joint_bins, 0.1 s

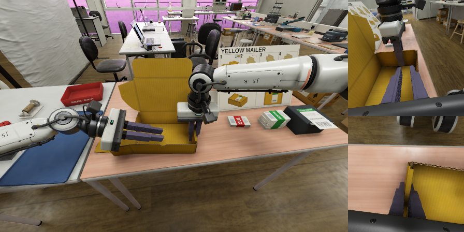R joints 102 22 -107 95 -80 77 -110, 458 -76 823, 1 -1 -100, -1 100 -1, 8. L joints 68 65 -83 118 -49 31 -64, 418 52 893, 14 -91 -40, -99 -15 -1, 20. Torso joints 267. Base. Head 0 44. Camera 152 0 1240, 72 0 -70, 0 -100 0

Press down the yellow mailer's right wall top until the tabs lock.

128 128 128 128 128 128 128 10 135 117 119 131 114 114 146 40 128 128 128 128 128 128
